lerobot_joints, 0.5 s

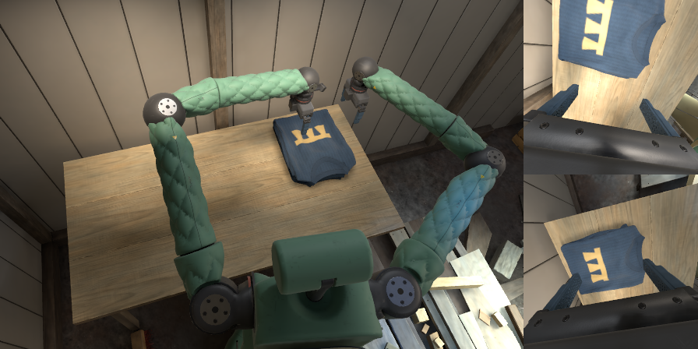R joints 100 49 -89 96 -83 98 -57, 819 -291 302, 0 0 -100, -97 -25 0, 110. L joints 116 18 -109 93 114 -79 -7, 771 -77 302, 0 0 -100, -97 -25 0, 110. Torso joints 626. Base. Camera -162 190 1430, 52 -8 -85, -7 -100 5
{"right_j1.pos": 100.5, "right_j2.pos": 49.2, "right_j3.pos": -89.1, "right_j4.pos": 96.2, "right_j5.pos": -82.7, "right_j6.pos": 97.6, "right_j7.pos": -56.7, "right_grip.pos": 100, "left_j1.pos": 116.4, "left_j2.pos": 17.7, "left_j3.pos": -109.3, "left_j4.pos": 93.1, "left_j5.pos": 114.5, "left_j6.pos": -78.7, "left_j7.pos": -6.5, "left_grip.pos": 100, "t1.pos": 625.9, "forward.pos": 0.0, "left.pos": 0.0, "turn_left.pos": 0.0}

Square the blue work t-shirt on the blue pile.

{"done": true}
